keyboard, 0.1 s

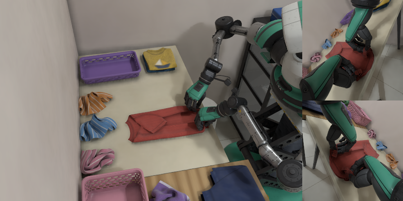R 215 995 978, 0 100 1, -74 0 -67, 1, tips 17 43 121, 21 58 125, 4 59 124, -12 57 122, -28 59 110. L 243 996 873, -3 100 1, 93 3 -36, 0, tips 17 -43 121, 21 -58 124, 4 -58 124, -12 -56 122, -28 -58 110. Base. Camera 1772, 0 69 72, 100 0 0

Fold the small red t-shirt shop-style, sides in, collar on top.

R> a1 r1 x1 ring 0 -2 0 L> ring 0 1 0
